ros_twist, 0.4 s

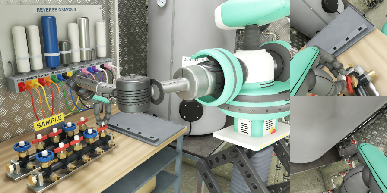R 265 -355 400, -1 0 -100, 88 -48 -1, 96, tips 15 -12 123, 21 106 124, 4 106 125, -13 107 122, -28 104 102. L 396 445 134, 0 0 -100, -26 97 0, 8, tips 15 -34 125, 24 -56 125, 6 -59 126, -10 -43 56, -22 -42 51. Base. Camera -539 911 597, 76 -56 -32, -59 -81 1

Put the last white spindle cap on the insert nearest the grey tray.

right_twist: {linear: {x: 0.000, y: 0.000, z: 0.000}, angular: {x: 0.00, y: 0.00, z: 0.00}}
right_gripper: {position: 0.096}
right_thumb: {thumb_x: 0.000, thumb_y: 0.000, thumb_z: 0.000}
right_index: {index_x: 0.000, index_y: 0.000, index_z: 0.000}
right_middle: {middle_x: 0.000, middle_y: 0.000, middle_z: 0.000}
right_ring: {ring_x: 0.000, ring_y: 0.000, ring_z: 0.000}
right_little: {little_x: 0.000, little_y: 0.000, little_z: 0.000}
left_twist: {linear: {x: 0.000, y: -0.001, z: -0.019}, angular: {x: 0.00, y: 0.00, z: 0.00}}
left_gripper: {position: 0.000}
left_thumb: {thumb_x: 0.000, thumb_y: 0.000, thumb_z: 0.000}
left_index: {index_x: 0.000, index_y: 0.000, index_z: 0.000}
left_middle: {middle_x: 0.000, middle_y: 0.000, middle_z: 0.000}
left_ring: {ring_x: 0.000, ring_y: 0.000, ring_z: 0.000}
left_little: {little_x: 0.000, little_y: 0.000, little_z: 0.000}
cmd_vel: {linear: {x: 0.000, y: 0.000}, angular: {z: 0.000}}
